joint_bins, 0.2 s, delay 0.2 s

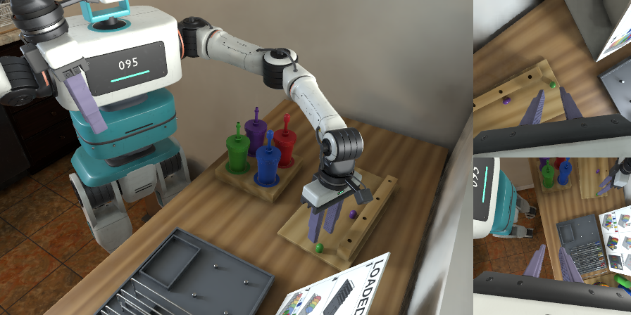R joints 137 44 -97 102 -46 99 -26, 360 -156 1228, 0 18 -98, 100 -1 0, 36. L joints 90 16 -98 39 -84 85 19, 635 215 917, -1 0 -100, -6 -100 0, 40. Torso joints 382. Base. Camera 956 -281 1578, -63 47 -62, 60 80 1

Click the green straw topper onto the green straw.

128 128 128 128 128 128 128 72 127 126 128 124 128 128 127 79 128 128 128 128
